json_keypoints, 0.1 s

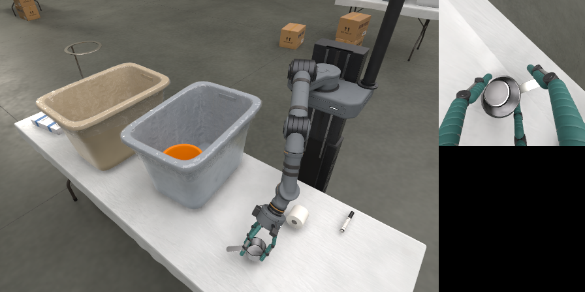R 750 87 832, 58 -13 -81, 78 -19 59, 93. Base. Camera 1290 382 1898, -59 -49 -64, -62 78 -2
{"arm": {"points": [681.2, 102.9, 929.2, 705.8, 97.7, 798.9, 794.7, 75.8, 866.0]}, "base": [0.0, 0.0, 0.000]}

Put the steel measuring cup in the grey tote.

{"arm": {"points": [675.2, 96.8, 978.5, 706.8, 89.5, 853.7, 780.9, 71.2, 909.2]}, "base": [0.0, -0.2, 0.000]}
